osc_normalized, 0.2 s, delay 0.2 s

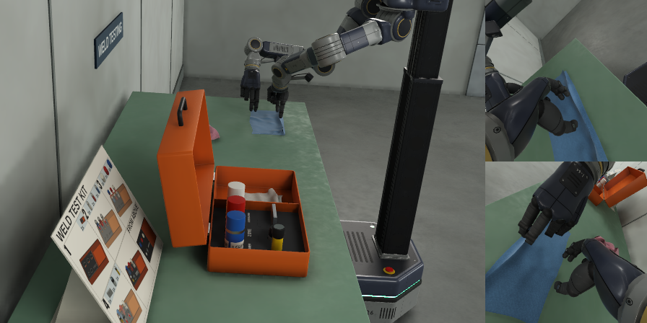R 527 -27 57, 0 0 -100, 1 100 0, 54, tips 15 12 124, 24 82 126, 6 81 126, -10 40 66, -21 39 59. L 422 31 56, 0 0 -100, -1 100 0, 55, tips 15 -12 124, 24 -82 125, 6 -82 125, -10 -40 66, -21 -39 60. Base. Camera 617 2332 837, -2 -92 -40, -100 0 7

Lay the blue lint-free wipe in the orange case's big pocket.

[-0.009, 0.048, -0.017, -0.002, 0.003, 0.004, -0.14, 0.000, 0.000, 0.000, 0.000, 0.000, 0.000, 0.000, 0.000, 0.000, 0.000, 0.000, 0.000, 0.000, 0.000, 0.000, 0.003, -0.052, -0.024, 0.000, 0.000, 0.000, -0.14, 0.000, 0.000, 0.000, 0.000, 0.000, 0.000, 0.000, 0.000, 0.000, 0.000, 0.000, 0.000, 0.000, 0.000, 0.000, 0.000, 0.000, 0.000]
